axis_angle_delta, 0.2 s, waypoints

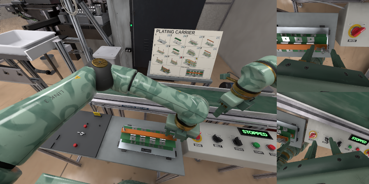R 446 -302 994, 0 0 -100, 54 -84 0, 41. L 342 -117 916, -1 1 -100, -21 -98 -1, 55. Base. Head 9 46. Camera 146 13 1374, 69 11 -72, 16 -99 0

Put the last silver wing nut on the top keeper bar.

right position: 0.0 0.0 0.0
left position: 0.0 0.5 2.5
base: 0.0 0.0 0.0
